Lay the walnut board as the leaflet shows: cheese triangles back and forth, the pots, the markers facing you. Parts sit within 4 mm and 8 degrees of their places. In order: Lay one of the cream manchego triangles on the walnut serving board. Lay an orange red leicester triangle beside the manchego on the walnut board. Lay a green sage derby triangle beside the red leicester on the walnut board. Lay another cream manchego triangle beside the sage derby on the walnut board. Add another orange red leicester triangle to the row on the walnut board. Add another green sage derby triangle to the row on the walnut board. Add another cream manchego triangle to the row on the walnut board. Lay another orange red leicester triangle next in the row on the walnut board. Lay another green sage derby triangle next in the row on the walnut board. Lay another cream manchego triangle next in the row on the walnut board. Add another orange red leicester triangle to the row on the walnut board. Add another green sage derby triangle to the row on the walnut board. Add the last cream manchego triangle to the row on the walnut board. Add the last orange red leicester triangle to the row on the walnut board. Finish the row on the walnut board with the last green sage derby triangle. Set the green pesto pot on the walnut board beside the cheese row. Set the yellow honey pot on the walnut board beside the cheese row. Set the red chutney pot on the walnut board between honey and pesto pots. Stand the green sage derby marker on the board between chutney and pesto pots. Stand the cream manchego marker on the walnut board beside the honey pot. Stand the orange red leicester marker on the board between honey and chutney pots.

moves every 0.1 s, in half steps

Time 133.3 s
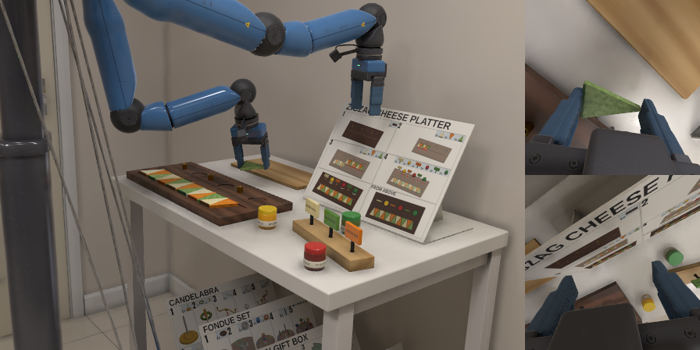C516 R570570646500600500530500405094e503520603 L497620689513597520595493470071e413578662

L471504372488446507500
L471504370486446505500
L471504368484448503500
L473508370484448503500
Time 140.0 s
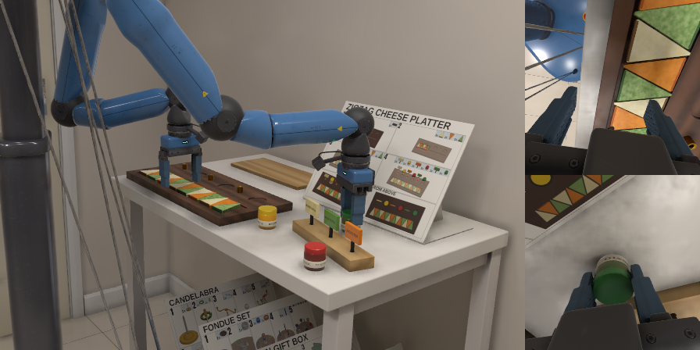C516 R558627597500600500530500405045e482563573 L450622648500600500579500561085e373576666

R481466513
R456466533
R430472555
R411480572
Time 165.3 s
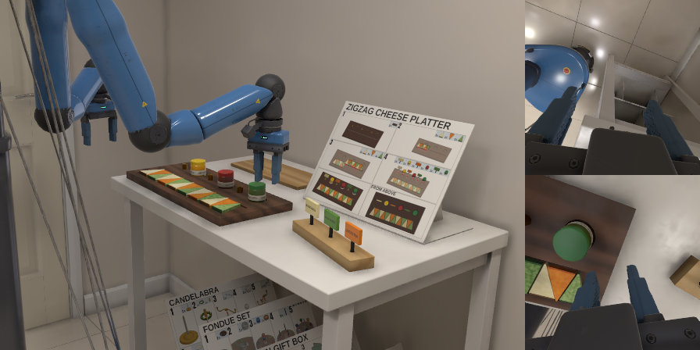C516 R509613623499600501593501464036e442573585 L374615738500600500568500573085e363580662

R574488385498450500500
R576486385498450500500
R576488385498450498500
R574490385498450498500
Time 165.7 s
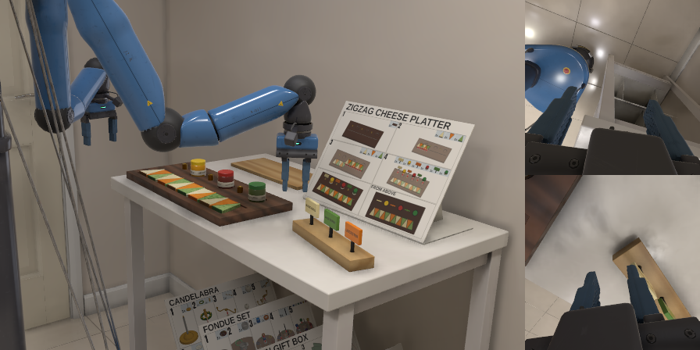C516 R526610598499600500600501501036e450571579 L374615738500600500568500573085e363580662

R573488389500450498500
R567490399500454498500
R560492412498460498500
R545494431498470500500
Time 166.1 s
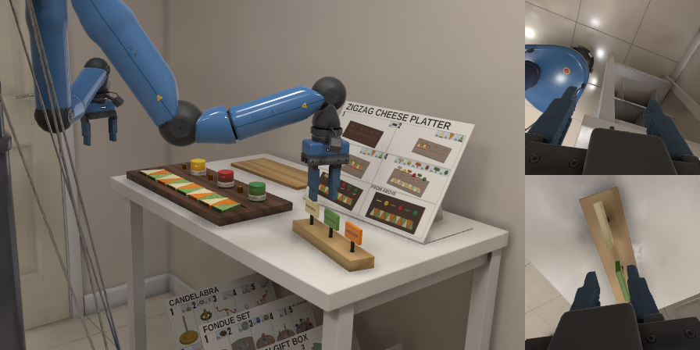C516 R539608577499600500594501533036e460566572 L374615738500600500568500573085e363580662

R531496452498480500500
R518496475498488498500
R509496489500494498500
hold
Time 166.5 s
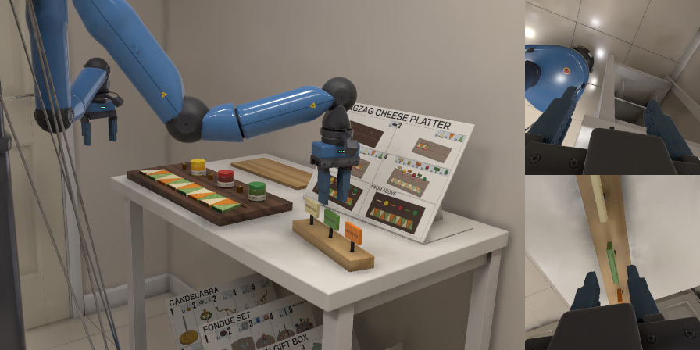C516 R543608572500600500591500541036e465564569 L374615738500600500568500573085e363580662

R500500498
hold
R500500500
R500502502
R500508502
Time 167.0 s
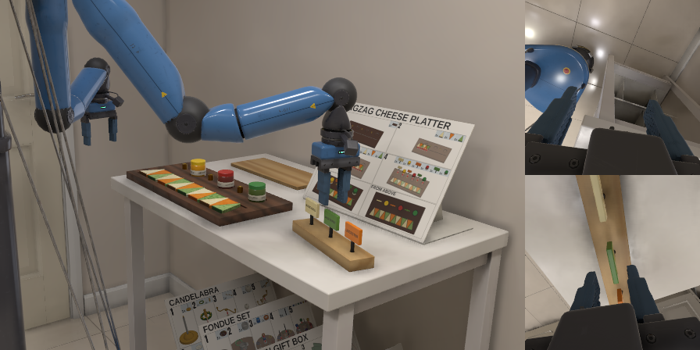C516 R543608572500600500591500541036e465564569 L374615738500600500568500573085e363580662

R500516502
R500526502500502500500
R500532502
R498534502
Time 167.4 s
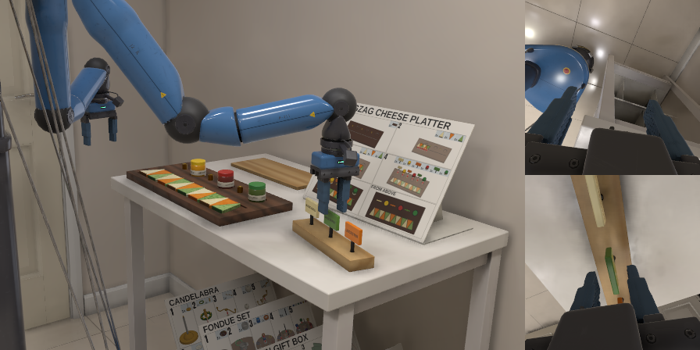C516 R543615572499600500592501540036e464564569 L374615738500600500568500573085e363580662

R498532500
R500524500
R500516500
R500510500
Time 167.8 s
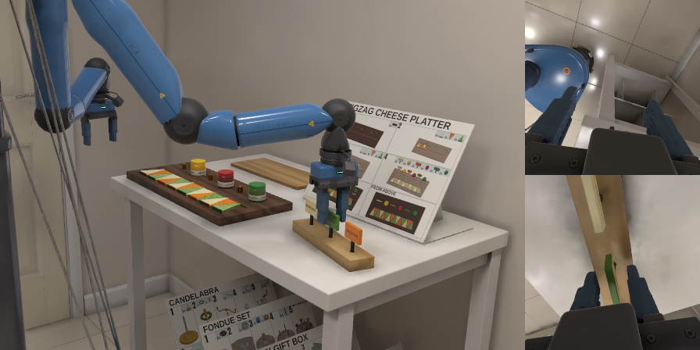C516 R543620572499600500592501540036e463564569 L374615738500600500568500573085e363580662

R500504500500500500470
hold
hold
R500500500
hold
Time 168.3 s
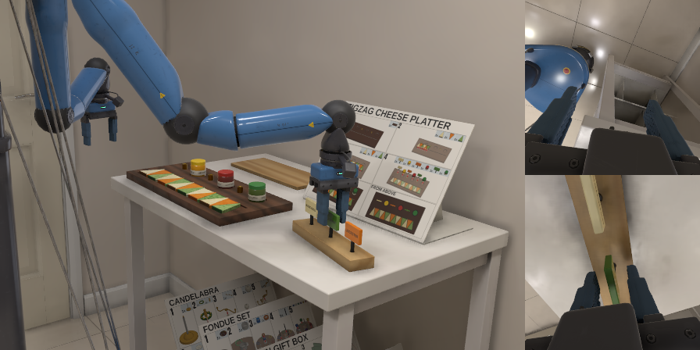C516 R543620572499600500592501540034e463564569 L374615738500600500568500573085e363580662

hold
hold
hold
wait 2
R500498500500500500497
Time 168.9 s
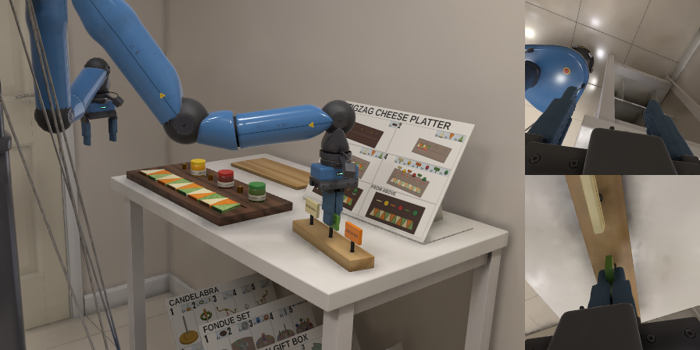C516 R543620572499600500592501540007e463564569 L374615738500600500568500573085e363580662

R500494500
R500488500
R500476500
R496468500
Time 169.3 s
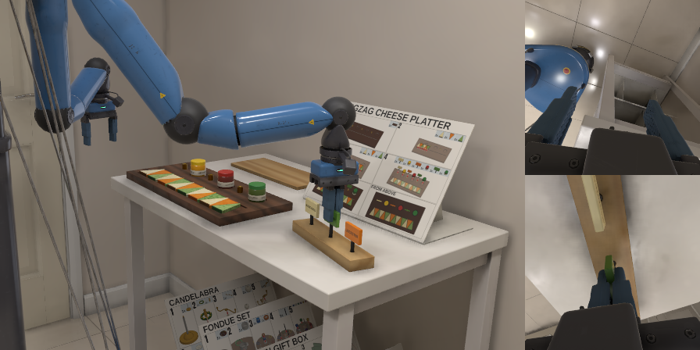C516 R543617572499600500592501540007e464564569 L374615738500600500568500573085e363580662

R486472505
R473482514500498500500
R450488529500496500500
R429490543500494500500
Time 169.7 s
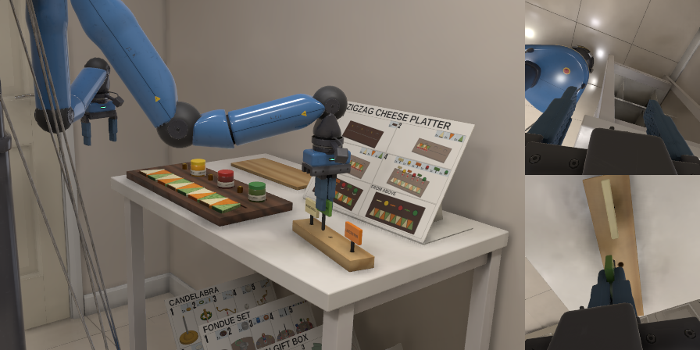C516 R537613576500600500591500541007e458568571 L374615738500600500568500573085e363580662

R412490560500494500500
R401490575500492500500
R402494585500492502500
R408498590500492502500
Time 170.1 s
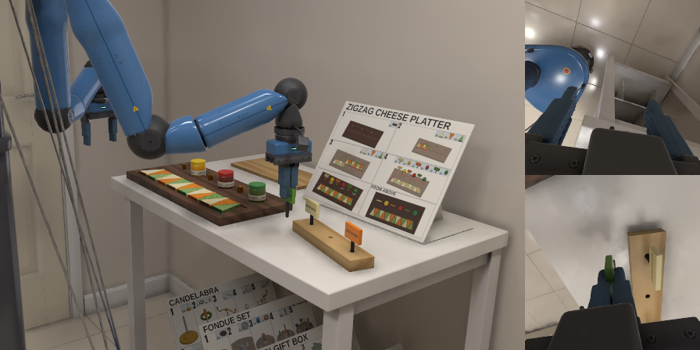C516 R516611591500600500589500547007e442575574 L373615738500600500568500573085e363580662

R416504598500492502500
R425508605502492502500
R435504611502492502500
R444500616500490500500
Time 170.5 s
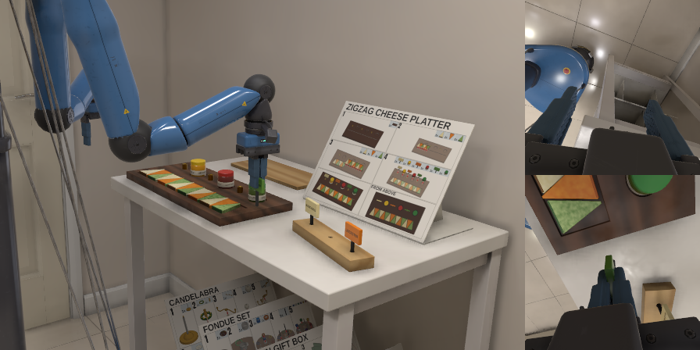C516 R500612614500600500585500552007e432577578 L374615738500600500568500573085e363580662

R452492622500490500500
R460488625502492502500
R472492624502492502500
R482498617
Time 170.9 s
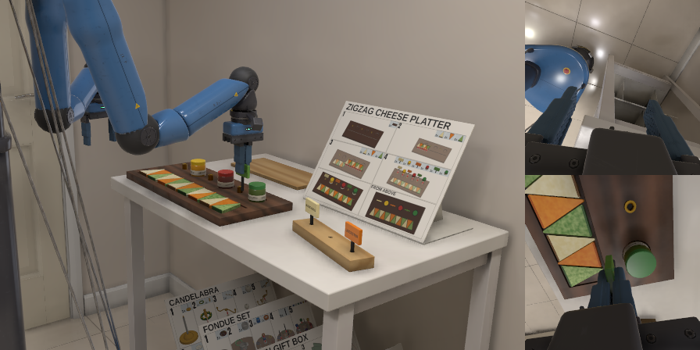C516 R491610640500600499582500558007e435574588 L374615738500600500568500573085e363580662

R488498595502496500500
R495498571502494500500
R499498542
R499498518
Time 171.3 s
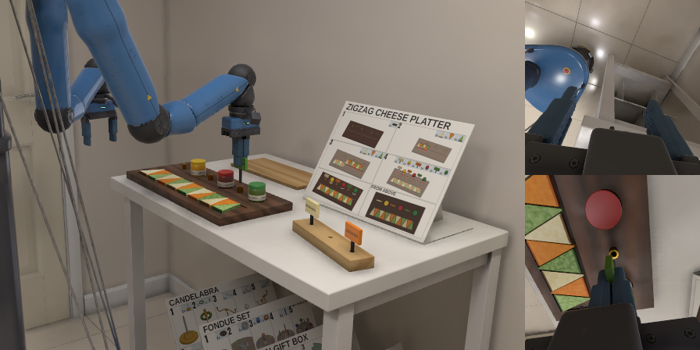C516 R489610656500600500580500560007e439571598 L374615738500600500568500573085e363580662

R498500506
hold
hold
hold
R502502500
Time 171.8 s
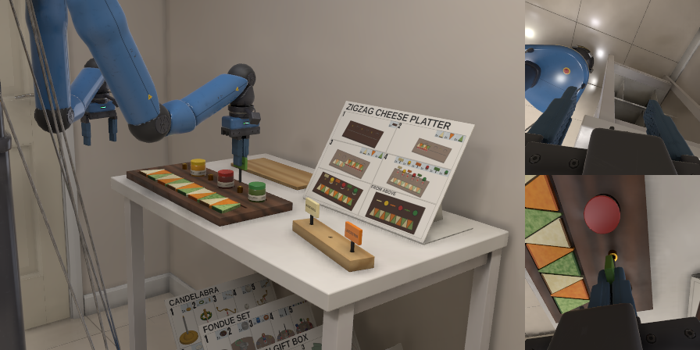C516 R489610657500600500580500560007e439570598 L374615738500600500568500573085e363580662

R502506500
R502508500
R500510500
R500512498
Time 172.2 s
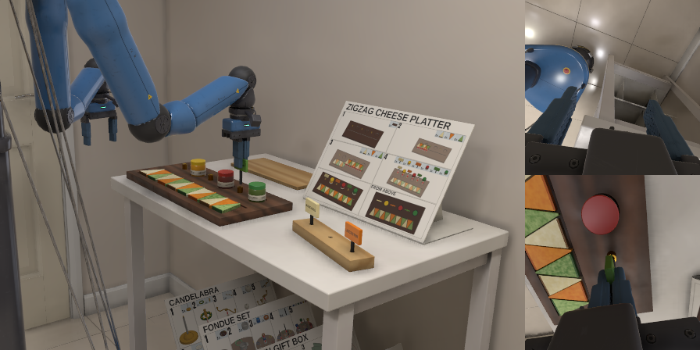C516 R490612657500600500580500560007e439570598 L374615738500600500568500573085e363580662

R500510498
R500510500
R498510500
R500512500
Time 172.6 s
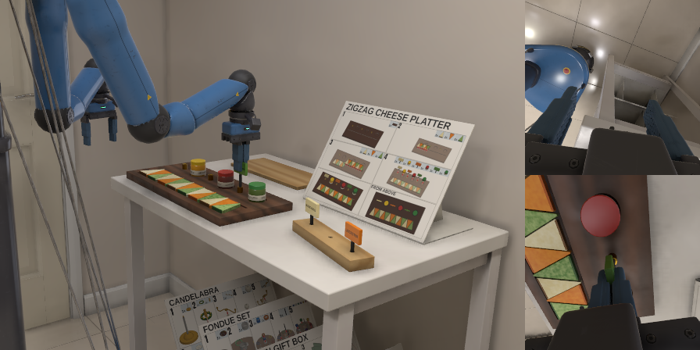C516 R489614657500600500580500560007e439571597 L373615738500600500568500573085e363580662

R502512500
R502510500
R502510500
R500508500
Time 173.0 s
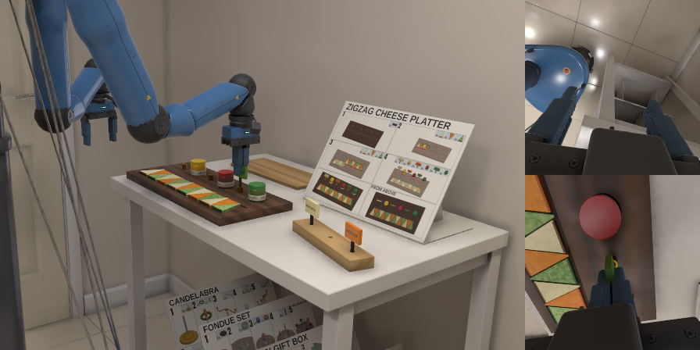C516 R489617657499600500580500560007e438571597 L373615738500600500568500573085e363580662

hold
hold
hold
R502500500500500500529
hold
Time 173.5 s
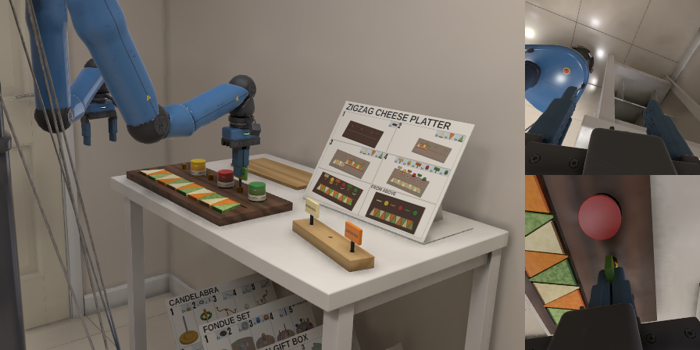C516 R489617657499600500580500560007e438571597 L373615738500600500568500573085e363580662

hold
R500500498
hold
hold
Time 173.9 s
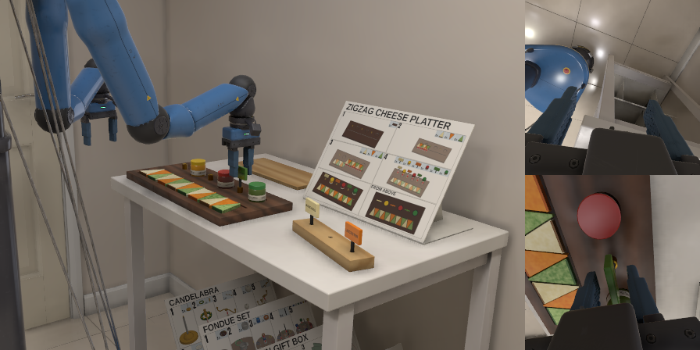C516 R490617657500600500580500560036e438571597 L374615738500600500568500573085e363580662

R500496500
R500490500
R500476500
R500460500
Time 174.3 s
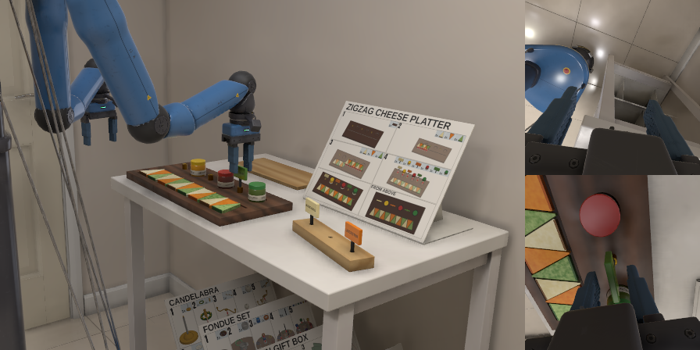C516 R490613657500600500580500560036e438571597 L374615738500600500568500573085e363580662

R507456489
R520466471500502500500
R538480445500506500500
R557496418500510500500
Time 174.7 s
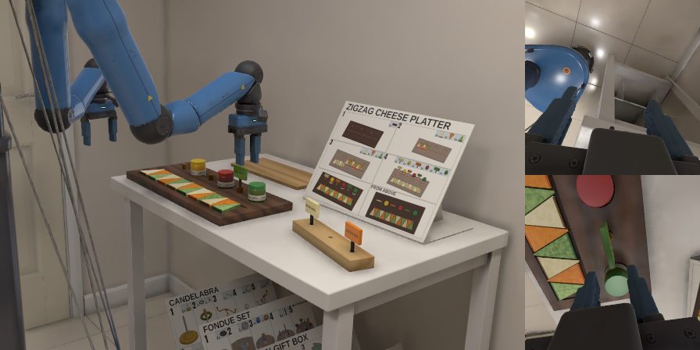C516 R496607648500600501582500558036e440571596 L373615738500600500568500573085e363580662

R569504397500510500500
R577506389500510500500
R579504386498512500500
R578502384498512500500
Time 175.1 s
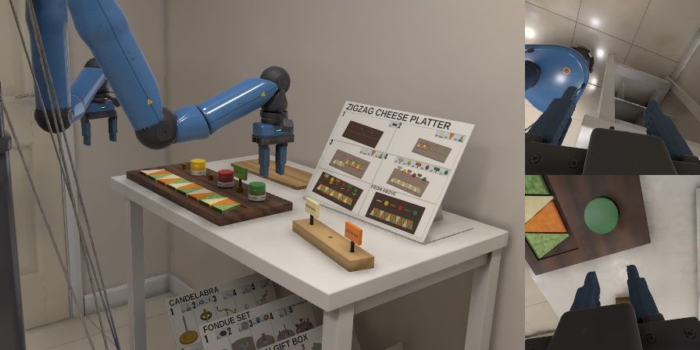C516 R513608624499600501586500551036e445572587 L374615738500600500568500573085e363580662

R578498384498512498500
R579498386498512498500
R573500395500510500500
R564500409500508500500
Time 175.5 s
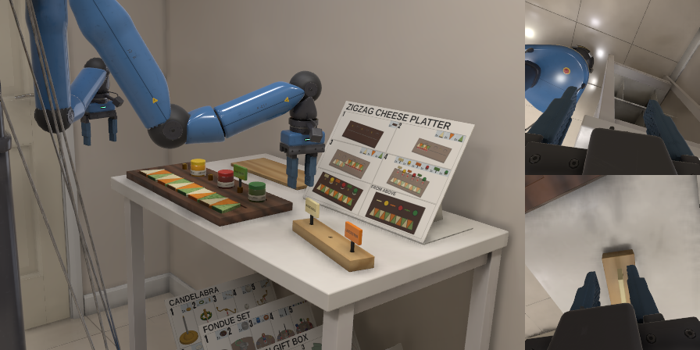C516 R529608600499600501590500543036e453569580 L374615738500600500568500573085e363580662

R548498435498506498500
R526498464498504498500
R511498485
R504498496
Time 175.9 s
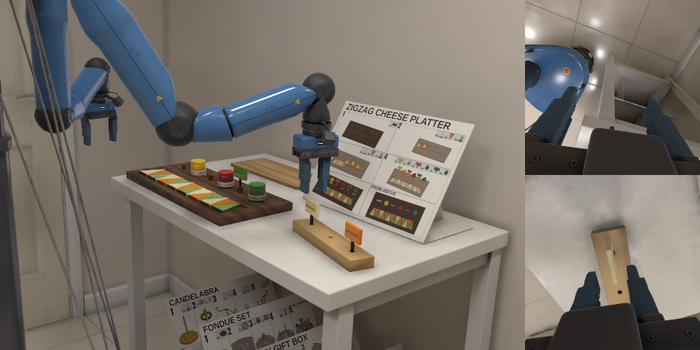C516 R534608592500600500591500541036e458567577 L374615738500600500568500573085e363580662

hold
hold
hold
R500508500
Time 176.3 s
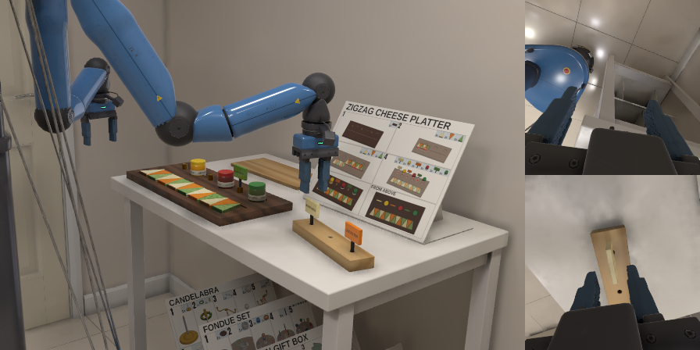C516 R534608592500600500591500541036e458567577 L374615738500600500568500573085e363580662

R498518500
R498528502
R498532502
R498534500
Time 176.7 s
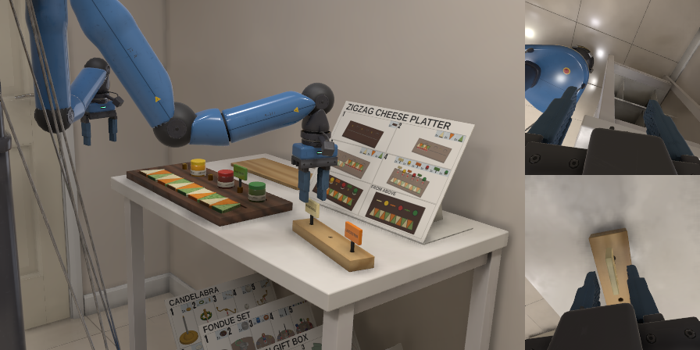C516 R534615593500600500591500541036e457568577 L374615738500600500568500573085e363580662

R500532500
R500526500
R500518500
R500510500
